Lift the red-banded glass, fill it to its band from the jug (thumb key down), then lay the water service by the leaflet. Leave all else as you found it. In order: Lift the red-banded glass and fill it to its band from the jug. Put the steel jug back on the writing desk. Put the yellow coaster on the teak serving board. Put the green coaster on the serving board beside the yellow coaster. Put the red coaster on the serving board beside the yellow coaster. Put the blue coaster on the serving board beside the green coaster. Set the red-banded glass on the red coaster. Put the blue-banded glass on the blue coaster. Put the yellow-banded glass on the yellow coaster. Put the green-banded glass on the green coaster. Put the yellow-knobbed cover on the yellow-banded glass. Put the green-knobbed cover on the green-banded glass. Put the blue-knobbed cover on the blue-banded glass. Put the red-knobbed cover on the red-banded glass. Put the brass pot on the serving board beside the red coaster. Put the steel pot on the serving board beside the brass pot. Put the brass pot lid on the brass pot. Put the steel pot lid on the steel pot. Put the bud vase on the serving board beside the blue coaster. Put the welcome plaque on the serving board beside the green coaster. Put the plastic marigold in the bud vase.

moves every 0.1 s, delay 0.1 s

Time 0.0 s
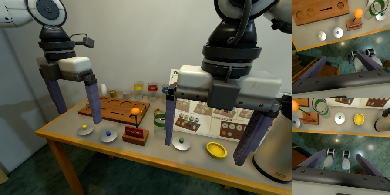C526 R530556299500600500594500466128e592501258 L449556328500600500594500466128e392497280 E521527

hold
R500498500 L500498500
R500493500e500493500 L500493500e500493500
R500486500e500485500 L500486500e500485500
R500481500e500480500 L500481500e500480500
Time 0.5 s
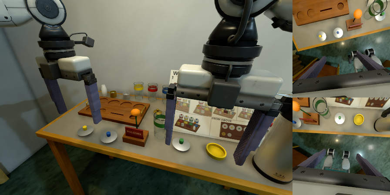C526 R530556299500600500594500466128e592501258 L449556328500600500594500466128e392497279 E521527

R500476500e499479500 L500476500e501478500
R500475500e499478500 L500475500e501478500
R500476500e499478500 L500476500e501478500
R500479500e500479500 L500479500e500479500
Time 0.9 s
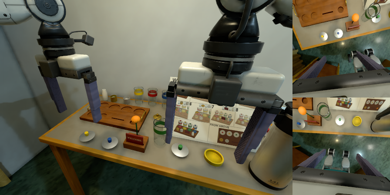C526 R530554299500600500594500466128e592500258 L449554328500600500594500466128e393496279 E521527

R500480500e500480500 L500480500e500480500
R500481500e500480500 L500481500e500480500
R500481500e500480500 L500481500e500480500
R500480500e500480500 L500480500e500480500
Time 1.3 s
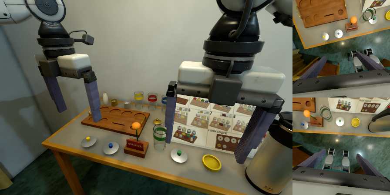C526 R530554299500600500594500466128e592500258 L449554328500600500594500466128e393496279 E521527

R500479500e500480500 L500480500e500480500
R500481500e500480500 L500481500e500480500
R500481500e500480500 L500481500e500480500
R500482500e501481501 L500482500e499481500
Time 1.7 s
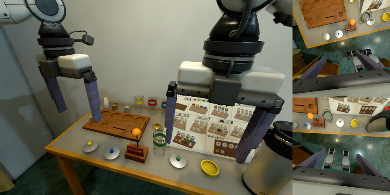C526 R530555299500600500594500466128e592500258 L449554328500600500594500466128e393496279 E521527

R500487500e501483501 L500487500e498483501
R500495500 L500495500
hold
hold
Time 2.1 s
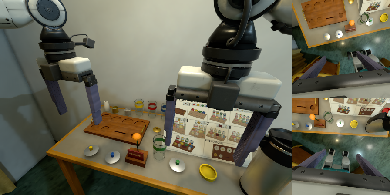C526 R530556298500600500594500466128e593501258 L449556328500600500594500466128e392497280 E521527

L500498500
hold
E499500
E486504
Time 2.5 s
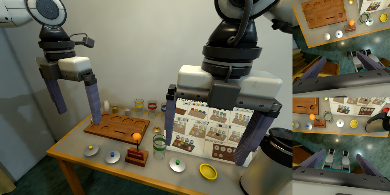C526 R530556299500600500594500466128e592500258 L449556328500600500594500466128e392496279 E521527

E458513
E425523
E400530
E393532
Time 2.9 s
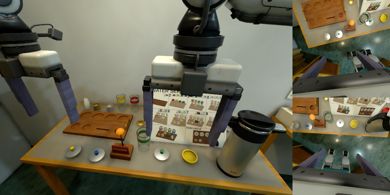C532 R506554305500600500600500498128e578498286 L420554306500600500600500498128e382494242 E502533

E407528
E438519
hold
hold
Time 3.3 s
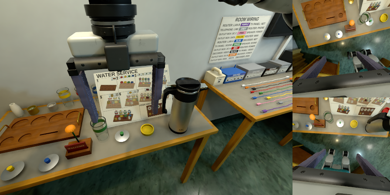C537 R486552304500600500597500525128e560497305 L402552282500600500597500525128e383493210 E486538

hold
hold
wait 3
B500500493
B500500479
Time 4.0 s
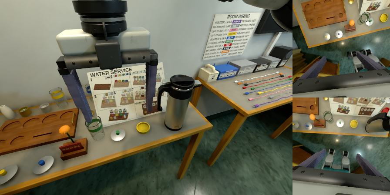C537 R485552304500600500597500526128e560497305 L402552282500600500597500526128e383493210 E486538

L501500501 B500500462
B500500449
B500500440
R501500500 B500500435
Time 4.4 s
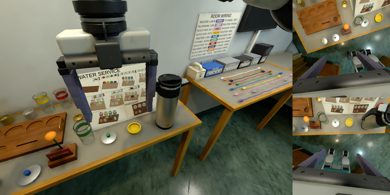C537 R485552304500600500597500526128e560497306 L402552282500600500597500526128e383492209 E486538

B500500436
B500500442
L500500500 B500500453
B500500468
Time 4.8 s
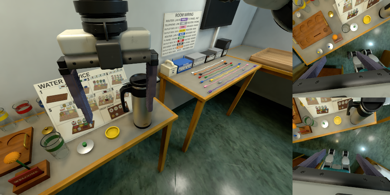C537 R485552304500600500597500526128e561497305 L402552282500600500597500526128e383492211 E486538

B500500485
R498499500 L499500499
hold
hold
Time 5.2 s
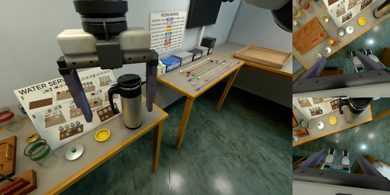C537 R485552304500600500597500526128e559497306 L402552282500600500597500526128e383493209 E486538

L500500500
hold
hold
R500502499497503502500 L498501501501496498500
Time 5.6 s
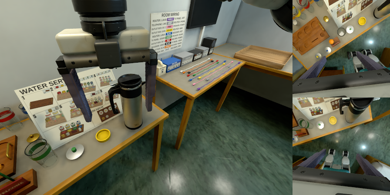C537 R485552304499600499597501525128e559497306 L402552282500600500596500527128e383493209 E486538

R499504498493507504500 L497501503502491495500
R498505498490510506500 L495502504503487493500
R498505497489511508500 L494502504504485492500
R498504498488512508500 L494502504504484492500
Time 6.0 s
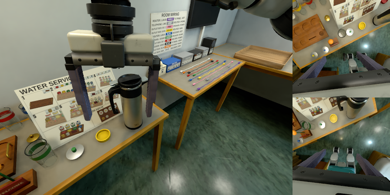C537 R485554302489598485599513509128e565501308 L399553283510599507588487545128e380497206 E486538

R497503499488512507496 L494502505503484492500
R495502501488512507500 L493502505503484492500
R494501502488512508494 L493502505504484492500
R495501502488512508500 L493502505504484492500
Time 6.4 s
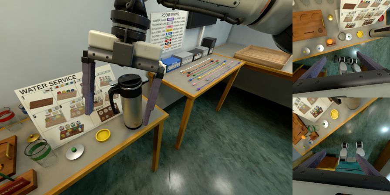C537 R482555303474592471596524487122e572508311 L396554285520597516572474565128e377503202 E486538

R495501503488512508497 L493501506504484492500
R494500504488512508500 L493502506504484492500
R493499504488512507500 L493502505503484492500
R493499504489512507500e515512500 L492502505503484492500
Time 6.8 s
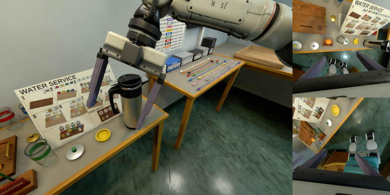C537 R479555305457582461589529465119e579515313 L393555288527592528550462578128e374511197 E486538

R494499505489512508495e517512499 L492501506504484492500
R495499505488512508500 L492501506504484492500
R494500505488512508500 L492502506504484492500
R493499506488512508500 L491503507503484493500
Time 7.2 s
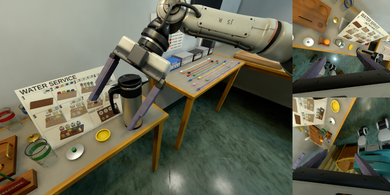C537 R477555307443570457578531446114e586522312 L390555290530587539527453584128e371522193 E486538

R494499506488511508495 L491504507503485493496
R495499506488511508500 L491505508504485492500
R494499507488512507500 L490505509504484492492
R494498506488512507500 L489506510503484492500e499543510
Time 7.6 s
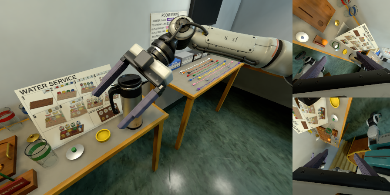C537 R474554309428554457563527428109e592529311 L386557294529581551500446584120e369541194 E486538

R494498507489512508495 L489507510503484492495e502537506
R495499507489512508500 L488508511504484492500e504533504
R495499507488512508500 L488509511504484492495
R495498508488512508500 L488509511504484492500
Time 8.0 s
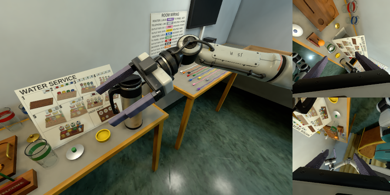C537 R472554312415538464546519413104e599536309 L380561298525574563472443578110e370556197 E486538

R495498508488512508495 L488508512503484492496
R496499508488512508500 L488508511503484493500
R496499508489511507500 L488507510503485493500
R497499505494507504500 L493505506502491495500
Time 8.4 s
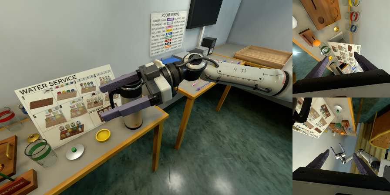C537 R470553316406522474527506404099e603542306 L375564303517568571448445565106e373565197 E486538

R499500501498502501500 L497502502501497499500
hold
hold
R498499504495505504497 L495504505502493497495
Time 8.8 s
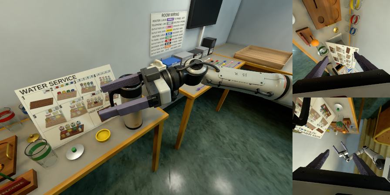C537 R470553316405521476526505403099e604543306 L374564304516567573446444563106e373566197 E486538

R496499507490510507495 L489507510503486493490
R496499508488512508500 L488509511503484491500
R497499509488512508496 L487508511504484492486
R497499510488512507500 L486509510504484492500
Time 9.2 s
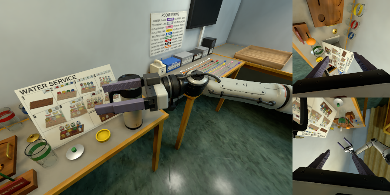C537 R468553320401507490509490401092e606549303 L369568308506562579427449545092e376572197 E486538

R497499510488512507497 L487509510504484492496
R497500509488512508500 L487509511504484492500
R497500509489512508500 L486510512504484492497
R497499509489512508500 L485511513504484492500
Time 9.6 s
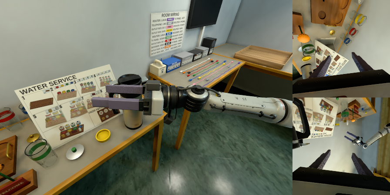C537 R466552324400496508493472404089e607558301 L363572313494557582412457523085e379578197 E486538

R497499510488512508495 L484512514504484492500
R498500510488512508500 L483514515504484492500
R498500509488512508500 L481516517504484492500e512522521
R498501510488513508500 L481518519503484492500e520531533
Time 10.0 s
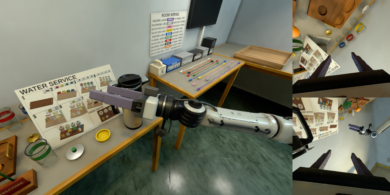C537 R465552329406487531479451416084e604569299 L354579321479553582405470495085e382584203 E486538

R498501510489513508495e484530493 L481519521503483492497e525532538
R499501509489512508500e482530493 L480519521504483492497e530528540
R499502509488512507500e480528493 L480519521504484493500e532525542
R500504510488512507500e478528492 L479520521504484493500e534520543
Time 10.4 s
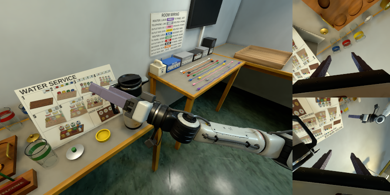C537 R465553333414485548472436429079e596581296 L346587329467552579406482473082e394596221 E486538

R501507511489512508497e477528490 L479521521504483492500e535514544
R502509511489512508500 L479521521504483492500e535508544
R503512511488512508500 L480520520503484493500e533502542
R503515511488512508500 L484517516502487494500e527497536
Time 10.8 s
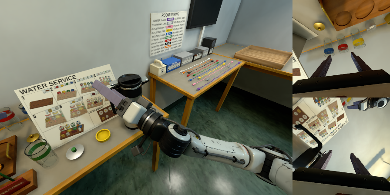C537 R466558338427486567469419450076e586593291 L336597339454553572415497448082e408600240 E486538

R504517512488513508500 L489512511502490496500e521496527
R505519512488513507500 L493506505501494498500e512498514
R506520512489512507500 L497502501
R506521512489512508500
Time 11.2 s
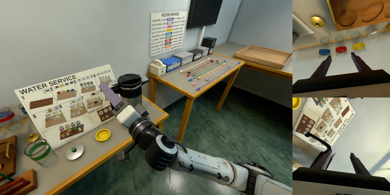C537 R468566344443493582471409472076e575603283 L333599342451553569419500442082e414599248 E486538

R506521511489512507500
R505517509490510506500
R504513507493507504500
R502507504497504502500
